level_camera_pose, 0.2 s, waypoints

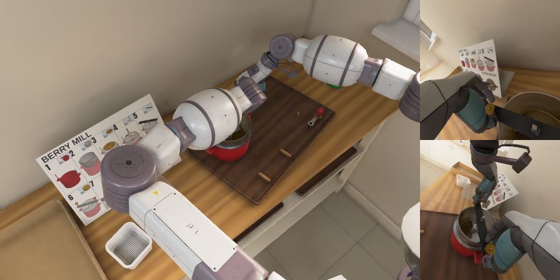R 121 968 842, 0 100 0, -97 0 -23, 31, tips 22 32 153, 33 84 154, 9 83 154. L -20 968 687, 0 100 0, 100 0 7, 30, tips 21 -33 153, 34 -83 155, 9 -83 154. Base. Camera 1146, -2 82 57, 100 2 0
R530742461500600500403500477031t500500500i500500500m500500500 L495742422500600500600500507030t500500500i500500500m500500500 B500500500

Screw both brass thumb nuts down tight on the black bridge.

R530742461501600499403501477022t500503500i500495500m500495500 L495742422500600500600500507021t500495500i500506500m500505500
